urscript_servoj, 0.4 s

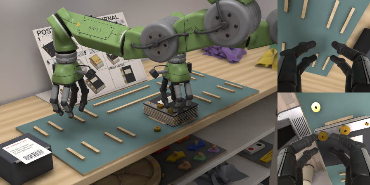R joints -41 -34 71 58 140 118 -164, 341 29 71, 0 0 -100, 97 -25 0, 27, tips 18 -22 147, 18 22 147, -18 21 147, -18 -22 147. L joints 18 -17 74 40 41 -120 -49, 482 330 109, 0 0 -100, -32 95 0, 32, tips 18 24 147, 18 -24 146, -18 -24 147, -18 24 146. Torso joints 774. Base. Camera -495 939 626, 69 -62 -38, -67 -74 -2
servoj([-0.7167, -0.5912, 1.2407, 1.0202, 2.4511, 2.0542, -2.8612]) # right
rq_move(200) # right
set_thumb([0.018, -0.022, 0.147]) # right
set_index([0.018, 0.022, 0.147]) # right
set_middle([-0.018, 0.021, 0.147]) # right
set_ring([-0.018, -0.022, 0.147]) # right
servoj([0.3187, -0.2916, 1.2932, 0.6959, 0.7134, -2.0896, -0.8495]) # left
rq_move(189) # left
set_thumb([0.018, 0.024, 0.147]) # left
set_index([0.018, -0.024, 0.146]) # left
set_middle([-0.018, -0.024, 0.147]) # left
set_ring([-0.018, 0.024, 0.146]) # left
set_torso([0.774])
set_base([0.000, 0.000, 0.0000])

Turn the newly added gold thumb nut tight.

servoj([-0.7198, -0.5923, 1.2384, 1.0237, 2.4503, 2.0500, -2.8554]) # right
rq_move(218) # right
set_thumb([0.018, -0.017, 0.147]) # right
set_index([0.018, 0.016, 0.147]) # right
set_middle([-0.018, 0.016, 0.147]) # right
set_ring([-0.018, -0.017, 0.147]) # right
set_thumb([0.018, 0.023, 0.147]) # left
set_index([0.018, -0.025, 0.147]) # left
set_middle([-0.018, -0.023, 0.147]) # left
set_ring([-0.018, 0.023, 0.146]) # left
set_base([0.000, 0.000, -0.0004])
